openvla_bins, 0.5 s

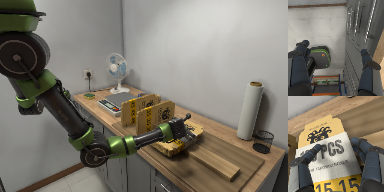R 236 198 963, 59 42 69, 50 49 -72, 76, tips 0 -47 145, 12 45 147, -12 48 147. L -629 101 1448, 1 92 39, 85 -21 48, 126, tips 0 75 145, 12 -74 147, -12 -74 147. Base. Camera 1538, 0 -93 -36

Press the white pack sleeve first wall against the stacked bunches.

128 128 128 128 128 128 127 128 128 128 128 128 128 128 123 128 128 128 128 128 128 128 255 128 128 128 128 128 128 128 128 128 128 128 128
